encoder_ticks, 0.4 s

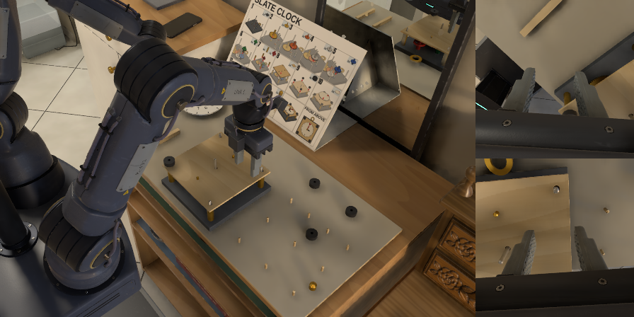R joints -13 28 -9 100 -19 57 17, 462 -194 127, -1 0 -100, 1 -100 0, 44. L joints -34 28 -5 107 -18 56 85, 391 54 145, 0 0 -100, 70 -72 0, 44. Torso joints 480. Base. Camera -46 -748 914, 46 53 -71, 76 -65 1
1895,2364,1951,3184,1828,2692,2236,44,1663,2362,1987,3271,1838,2686,3013,44,480,0,0,2048

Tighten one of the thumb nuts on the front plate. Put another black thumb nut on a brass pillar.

2023,2447,1943,3016,1850,2725,2082,44,1490,2421,1937,3250,1912,2680,3465,44,480,0,0,2048
